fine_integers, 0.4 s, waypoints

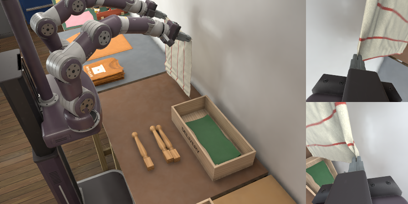R 615 2 1249, 87 0 -49, 49 0 87, 3. L 613 276 1245, 86 0 -50, -50 -1 -86, 3. Base. Camera 67 -1070 1923, 24 71 -66, 93 -37 -6
61531,183,124879,15751,15822,9198,295,61340,27621,124463,-15936,15823,-9166,263,0,0,0

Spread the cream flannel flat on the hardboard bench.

62988,165,122633,16994,17056,7919,89,62856,27579,122167,-17948,16384,-8289,13,4,0,0
